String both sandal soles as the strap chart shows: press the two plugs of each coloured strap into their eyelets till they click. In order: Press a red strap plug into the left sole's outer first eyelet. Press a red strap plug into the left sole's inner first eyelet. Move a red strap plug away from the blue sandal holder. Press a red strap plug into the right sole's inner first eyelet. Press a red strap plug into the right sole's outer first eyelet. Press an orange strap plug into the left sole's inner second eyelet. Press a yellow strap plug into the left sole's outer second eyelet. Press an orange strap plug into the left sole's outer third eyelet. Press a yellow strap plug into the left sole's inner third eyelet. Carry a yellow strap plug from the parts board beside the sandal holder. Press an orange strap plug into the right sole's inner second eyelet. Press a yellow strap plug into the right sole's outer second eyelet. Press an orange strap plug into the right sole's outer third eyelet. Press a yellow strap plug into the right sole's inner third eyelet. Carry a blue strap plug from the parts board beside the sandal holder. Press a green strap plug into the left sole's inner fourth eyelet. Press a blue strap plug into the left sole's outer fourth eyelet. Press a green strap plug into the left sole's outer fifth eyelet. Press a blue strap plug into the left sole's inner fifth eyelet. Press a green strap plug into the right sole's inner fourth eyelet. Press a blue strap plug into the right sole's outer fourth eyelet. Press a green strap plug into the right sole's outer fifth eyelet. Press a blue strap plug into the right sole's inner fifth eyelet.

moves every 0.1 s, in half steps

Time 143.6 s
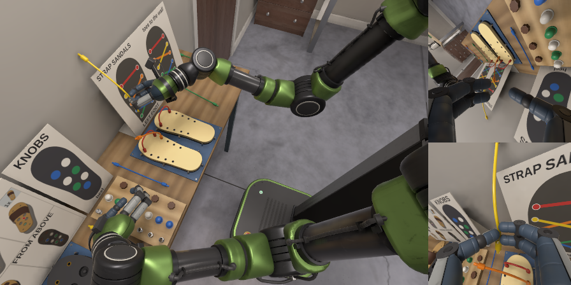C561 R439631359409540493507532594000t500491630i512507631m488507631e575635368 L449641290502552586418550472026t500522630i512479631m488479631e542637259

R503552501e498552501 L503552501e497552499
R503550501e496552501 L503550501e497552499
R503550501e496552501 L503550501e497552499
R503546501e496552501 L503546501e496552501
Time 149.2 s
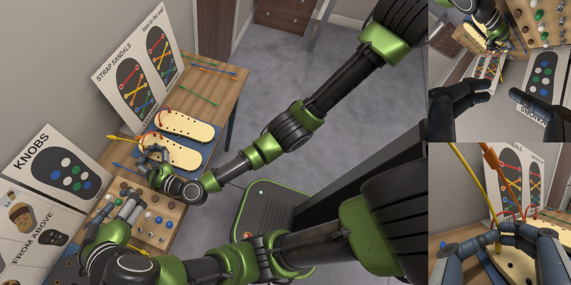C561 R446674341453504588587487547000t500492630i512507631m488507631e559641340 L448627284486551585414537464026t500522630i512479631m488479631e532651256

R502504503
hold
R503502501
Rt500504497
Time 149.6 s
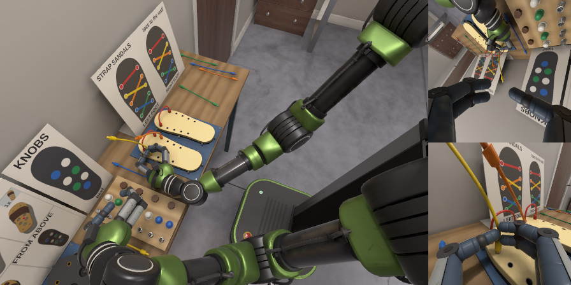C561 R446674341453503588587487547000t500492630i512507631m488507631e559640340 L448627284486551585414537464026t500522630i512479631m488479631e532651256

Rt500505497i500496498m500496498
hold
Rt500506496i500495497m500495497
hold
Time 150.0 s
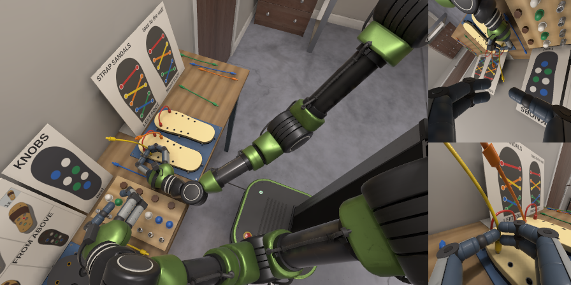C561 R446674341453503588587487547000t500492630i512507631m488507631e558640340 L448627284486551585414537464026t500522630i512479631m488479631e532651256

Rt500507496
hold
hold
hold
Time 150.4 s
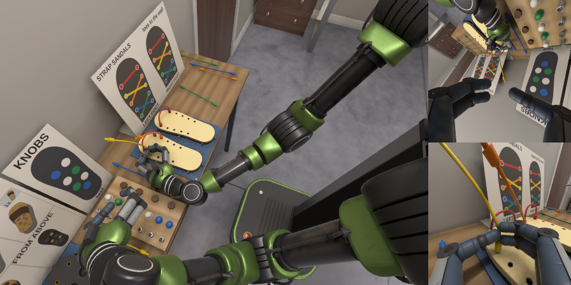C561 R446675341453503588587487547000t500492630i512507631m488507631e558640340 L448627284486551585414537464026t500522630i512479631m488479631e532651256

hold
Ri500494497m500494497
R503502501
R502504499
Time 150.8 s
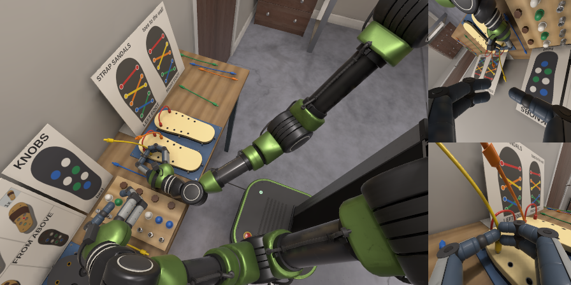C561 R446675341453503588587487547000t500492630i512507631m488507631e558640340 L448627284486551585414537464026t500522630i512479631m488479631e532651256

hold
R503506498
R503510498
R503512498
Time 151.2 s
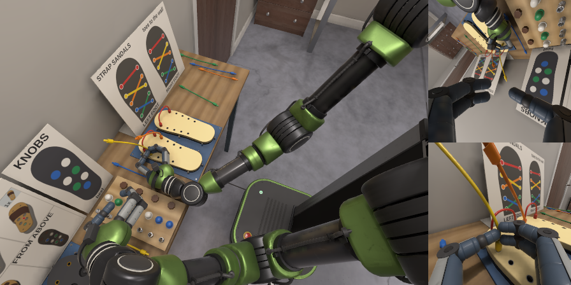C561 R446675341453503588587487547000t500492630i512507631m488507631e558640339 L448627284486551585414537464026t500522630i512479631m488479631e532651256

R503514501
R503516501
R503518501
R503518501
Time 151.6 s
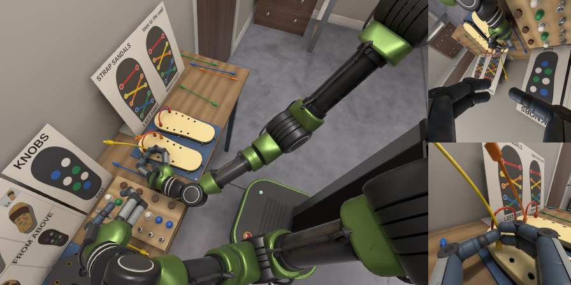C561 R445676340453503588587487547000t500493630i512506631m488508632e557639339 L448627284486551585414537464026t500522630i512479631m488479631e532650256

R504520502
R504522502
Rt500506496
R504514502
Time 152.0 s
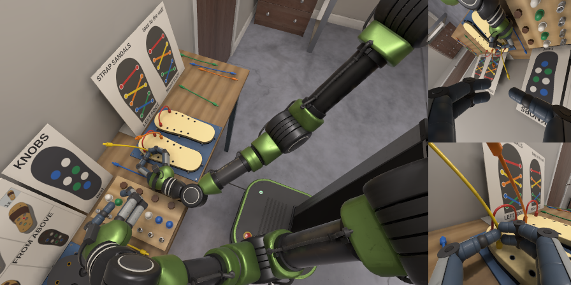C561 R445677340453503588587487547000t500493630i512506631m488508632e556638338 L448627284486551585414537464026t500522630i512479631m488479631e532650256

hold
hold
hold
hold
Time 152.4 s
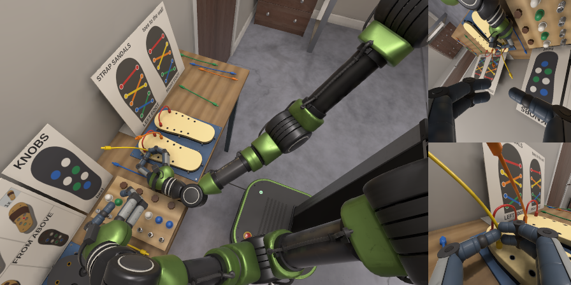C561 R445677340453503588587487547000t500493630i512506631m488509632e556638338 L448627284486551585414537464026t500522630i512479631m488479631e532650256

hold
hold
hold
hold
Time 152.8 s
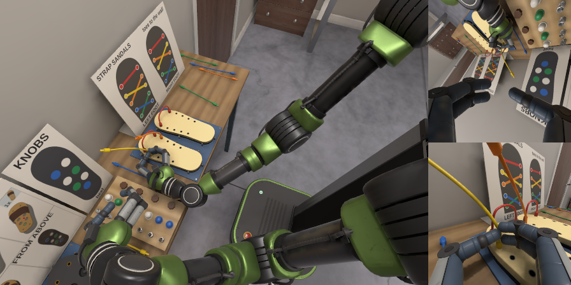C561 R445677340453503588587487547000t500493630i512506631m488509632e556638338 L448627284486551585414537464026t500522630i512479631m488479631e532650256

hold
hold
hold
hold
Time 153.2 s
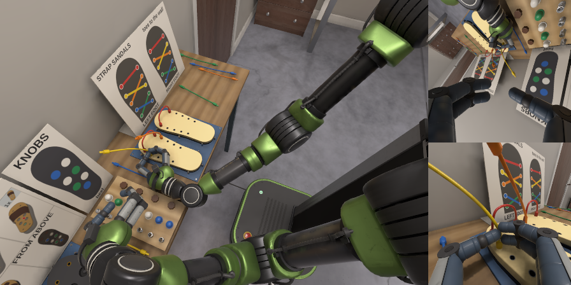C561 R445677340453503588587487547000t500493630i512506631m488509632e556638338 L448627284486551585414537464026t500522630i512479631m488479631e532650256

hold
hold
hold
hold
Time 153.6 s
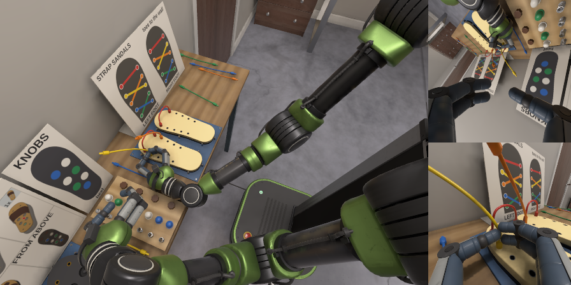C561 R445677340453503588587487547000t500493630i512506631m488509632e556638338 L448627284486551585414537464026t500522630i512479631m488479631e532650256

hold
hold
hold
hold
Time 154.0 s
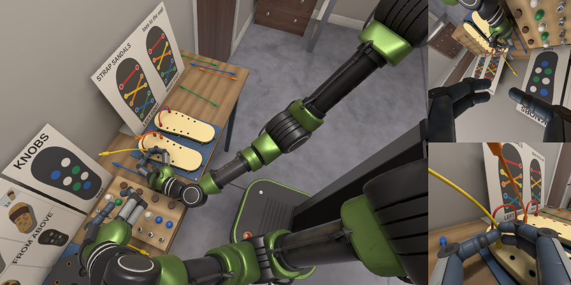C561 R445677340453503588587487547000t500493630i512506631m488509632e556638338 L448627284486551585414537464026t500522630i512479631m488479631e532650256

hold
hold
hold
hold
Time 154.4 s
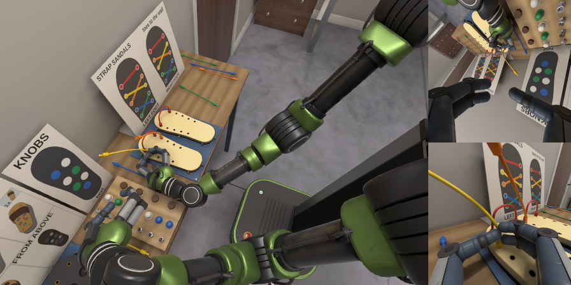C561 R445677340453503588587487547000t500493630i512506631m488509632e556638338 L448627284486551585414537464026t500522630i512479631m488479631e532650256

hold
hold
hold
hold
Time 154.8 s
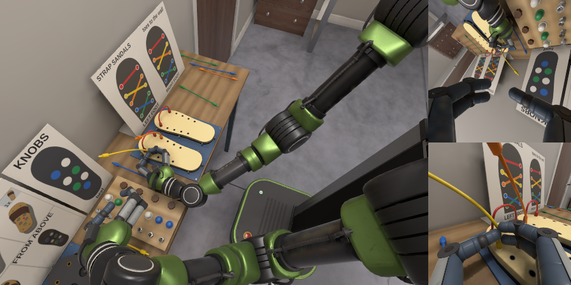C561 R445677340453503588587487547000t500493630i512506631m488509632e556638338 L448627284486551585414537464026t500522630i512479631m488479631e532650256

hold
hold
hold
hold
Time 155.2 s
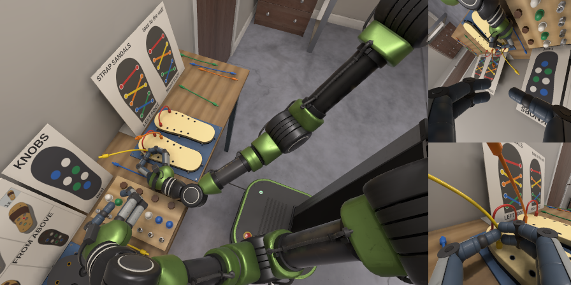C561 R445677340453503588587487547000t500493630i512506631m488509632e556638338 L448627284486551585414537464026t500522630i512479631m488479631e532650256

R504504502 Lt500503500i500497500m500497500
R506494501t500502497i500499498m500496497 Lt500507500i500493500m500493500
R506492501t500493499i500508499m500505498
R506494498t500486500i500514500m500511499 Lt500504500
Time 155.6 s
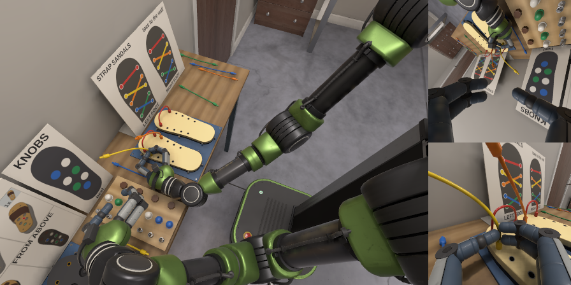C561 R446677340453504588587487547002t500490628i512509630m488510631e557639339 L448627284487551585414537464038t500528630i512473631m488473631e532651256

R508496494t500485501i500515500m500512499
R509494489i500510501m500510500
R515494480t500496500
R520492469i500501500
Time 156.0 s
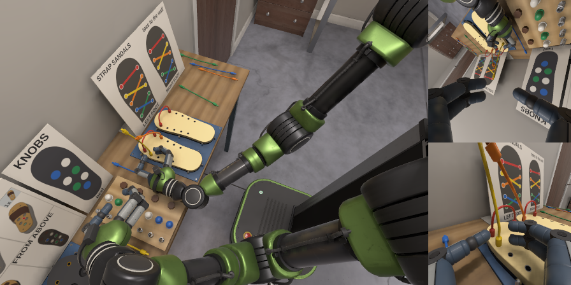C561 R447676338453504588587487547027t500478630i512521631m488521630e558640338 L448627284486551585414537464039t500529630i512472631m488472631e532651256

R526484456
R529472454504500499500 L502500506500498500500
R535442477525492505500 L500502524503486498500
R540414509549484508500 L499508552507470496500
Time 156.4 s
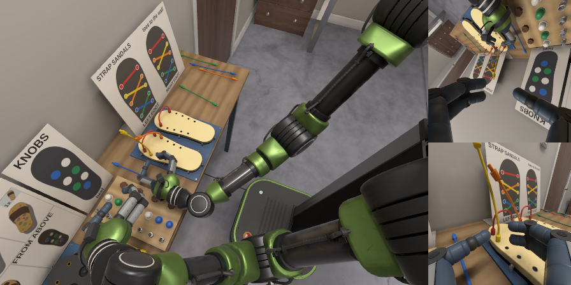C561 R451670332451497587586485548027t500478629i512521631m488521630e561641337 L448627286483551585416538461039t500529630i512472631m488472631e533651256

R545402549569478509500 L498518583513452491500
R546402575579478507500 L500526604518440490500
R547414591585480501500 L502534607519434492500
R549426595586480495500 L504538599518434495500
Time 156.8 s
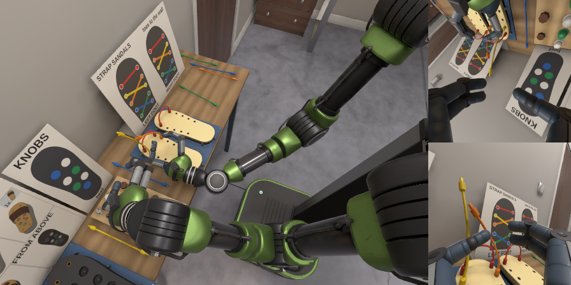C561 R458654343441461570580465548027t500478629i512521631m488521631e578651350 L446632303458545579436547439039t500529630i512472631m488472631e545654263

R551444593587480490500 L507538585518438498500
R551456593586480485500 L508536577518442502500
R549470595586480481500 L509534571518444505500
R549480595583480480500 L508536569519448507500
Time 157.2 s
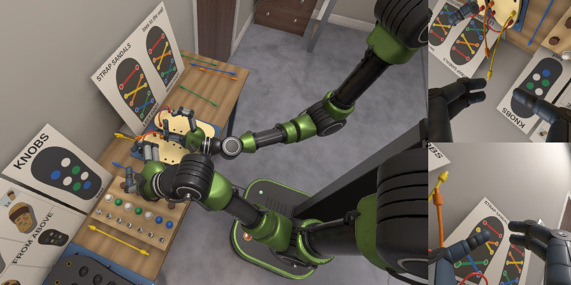C561 R466646358429440537571437532027t500478629i512521631m488521631e598655363 L447638315433537564459554426039t500529630i512472631m488472631e557655264

R549486595580480480500 L510538568517450508500
R549488595579480481500 L510538568517450508500
R549482595579480481500 L515540569517450508500
R551474593579478485500 L520542569518450509500
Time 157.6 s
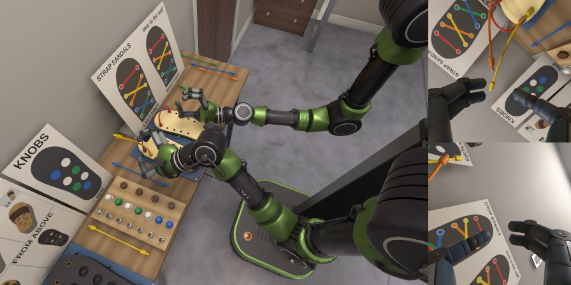C561 R474644374420440498560420506027t500478629i512521631m488521631e613655364 L448645327415528545479560423039t500529630i512472631m488472631e559656265

R552466595581478488500 L524542568519450514500
R552464595583480490500 L528540566518450517500
R554462594583484490500 L527534559516456516500
R553464592584486489500 L524528549513462515500
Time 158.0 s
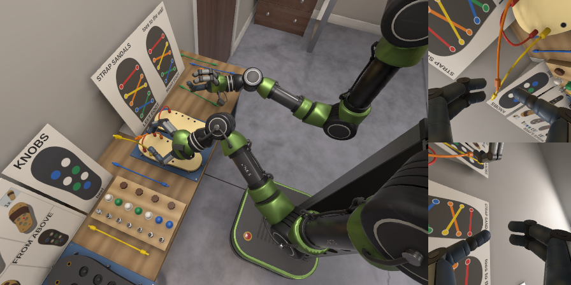C561 R481639387418453467556420477027t500478629i512521631m488521631e612655360 L451651336405518524493566425039t500529630i512472631m488472631e556655271

R553468590584488485500 L512520535511472512500
R555470588584490482500 L500514524507480510500
R556474587582492478500 L495508513503488505500
R556474587581494474500
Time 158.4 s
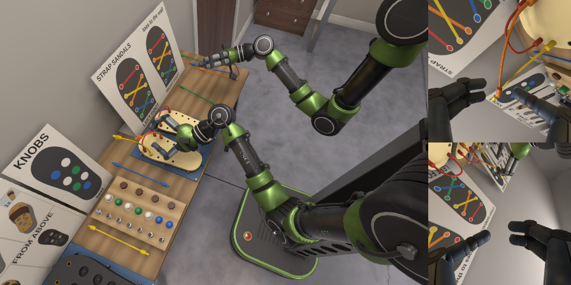C561 R492635404418488444550437440027t500478629i512521631m488521631e604656364 L452654342401510510500569427039t500529630i512472631m488472631e553654277

R560470585580494468500
R559466581579494466500
R555462567570494467500
R544464550558494471500
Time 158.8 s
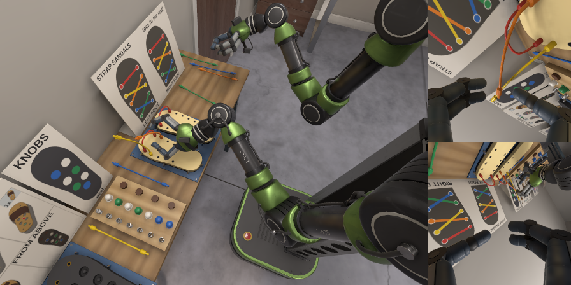C561 R502630418422529445542460419027t500478629i512521631m488521631e596655374 L452654342401511510500569427039t500529630i512472631m488472631e553654278

R530466530542494476500
R520472515531494482500
R512480507
R506490501508498494500
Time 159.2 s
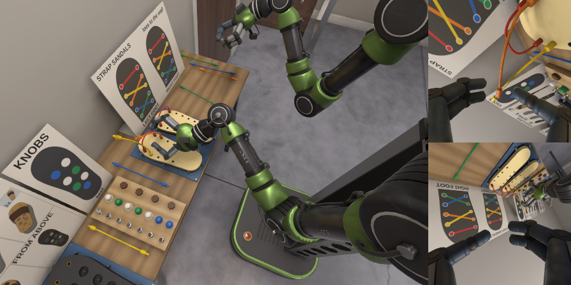C561 R506627421427546449541470414027t500478629i512521631m488521631e591653382 L452654342401511510500569427039t500529630i512472631m488472631e553654277

hold
hold
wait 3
R498498494 L501498494
hold
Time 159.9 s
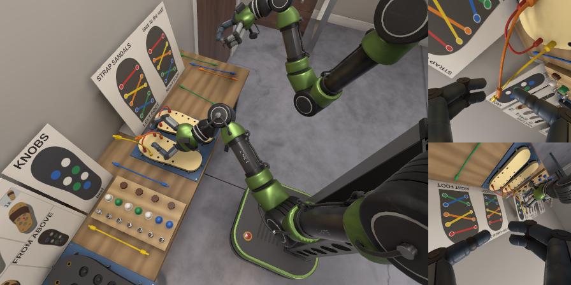C561 R505627421427546449541470414027t500478629i512521631m488521631e591653382 L452654341401511510500569427039t500529630i512472631m488472631e553654277

R500498493
R501498494
hold
hold
L488500501499496496500t500498500i500502500m500502500
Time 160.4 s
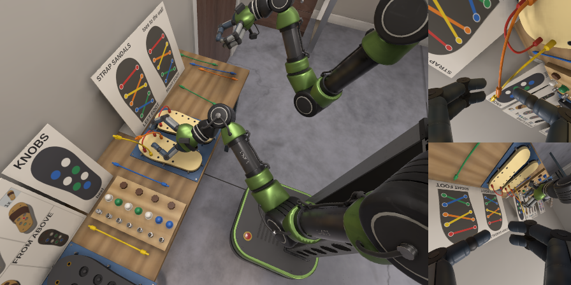C561 R505627421427546449541470414027t500478629i512521631m488521631e591653382 L452654341401511510500569427039t500529630i512472631m488472631e553654277

L477502501497490492500t500495500i500505500m500506500
L463502503495488489500t500495500i500505500
L461504502493490490500t500495500i500505500m500506500
L465502502496494493500t500495500i500505500m500506500
